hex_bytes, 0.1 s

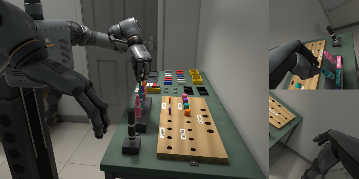R -123 199 363, 0 100 0, 99 0 -17, 96, tips 17 -13 122, 29 106 123, 6 107 125, -18 107 121. L 14 241 793, 0 100 -2, -47 2 88, 3, tips 17 -35 124, 24 -53 125, 6 -54 124, -13 -42 56. Base. Camera 412, -1 34 94, 100 3 0

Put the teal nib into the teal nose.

8008008008008008000008008008008008008008008008008008008008107FA82B7D57F4800FFF800800800800800800800800800800800800800800800
